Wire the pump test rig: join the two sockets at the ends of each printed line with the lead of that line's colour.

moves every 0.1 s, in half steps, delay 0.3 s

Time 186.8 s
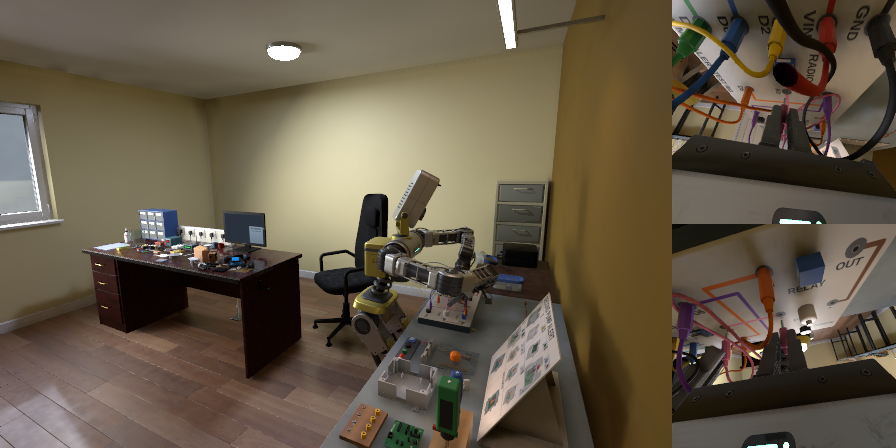C511 R620657601440573533452501412011e598610537 L631657622459580456572499431011e677605714

R500512500 L500510500
R500512500 L500510500
R500512500 L500512500
R500514500 L500514500
R500516500 L501516502
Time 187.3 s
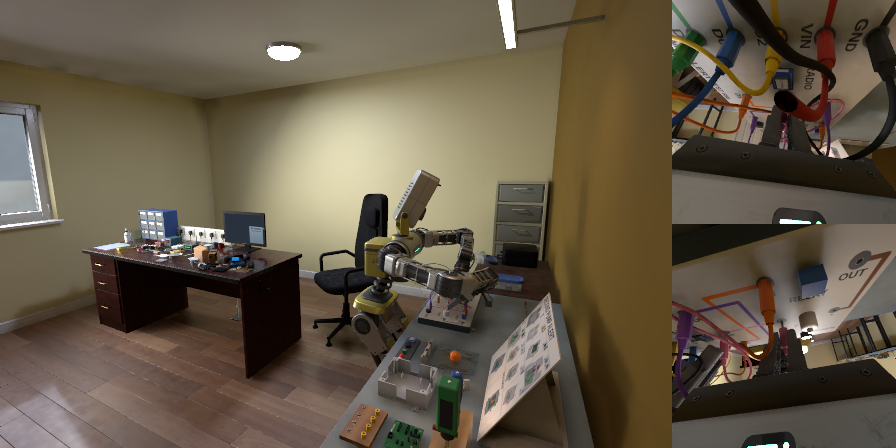C511 R620660601440572534452502412011e598612537 L631660622460579454573497432011e677607715

R500516500 L501516502
R500520500 L501520502
R500522500 L500522500
R500526500 L502522499
L502518499
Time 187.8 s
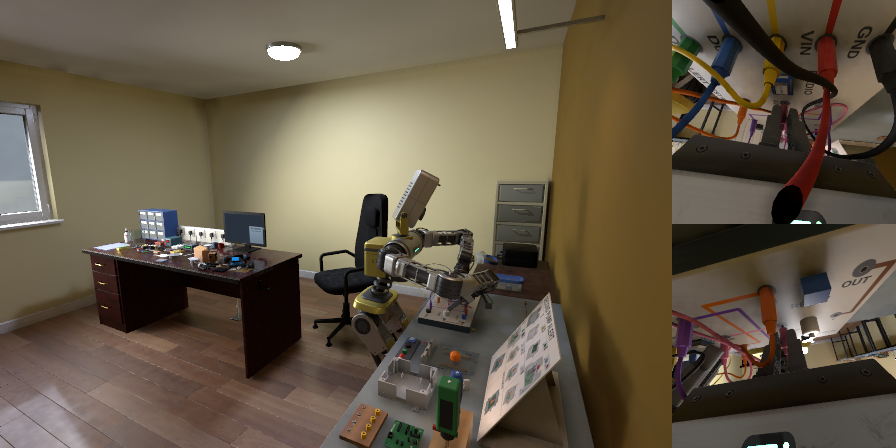C511 R620661601439572534452502412011e598613537 L631661622460579453573497432011e676608715

hold
R500512500 L503514501
R500508500 L503508501
R500504500 L503504501
R500500500 L502500499503500497500
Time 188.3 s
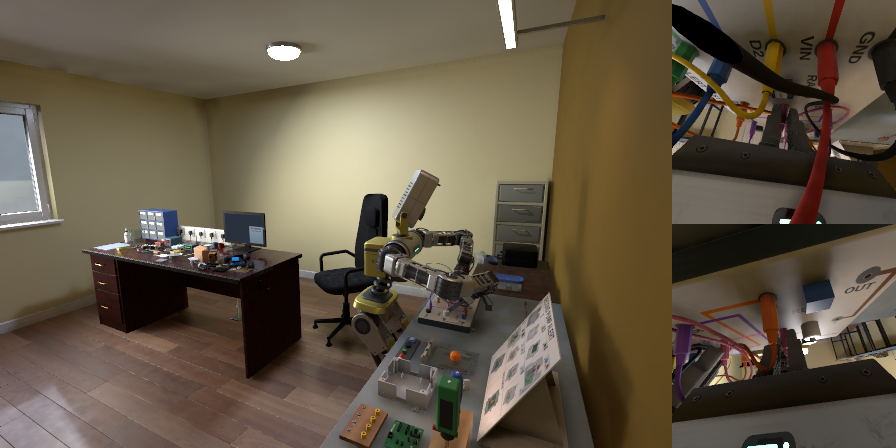C511 R620662601439572534452502412011e598613537 L631662622459578453573497431011e676609715

R500498500 L502498499
hold
hold
R500498500500500500511 L503498501500500500511
hold
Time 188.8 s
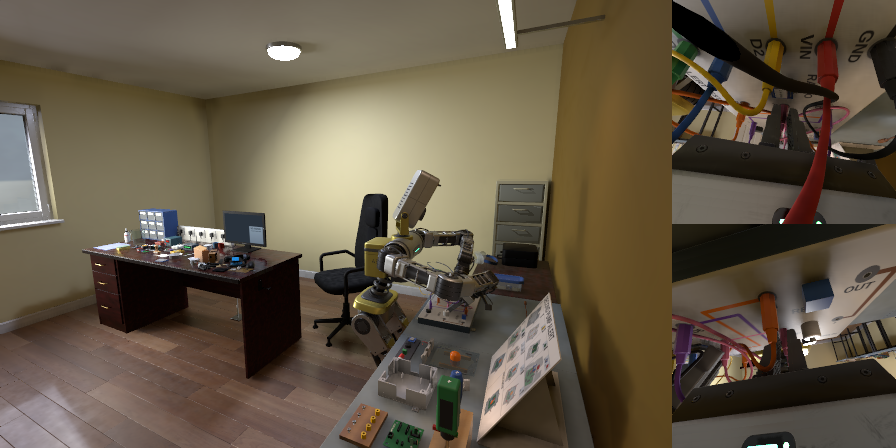C511 R620662601440573534452501412011e598613537 L631662622460580455573497431011e677608714

hold
L498502501
R501498497e503492501 L500500500
R508490494 L505490507
R519476490 L512478512
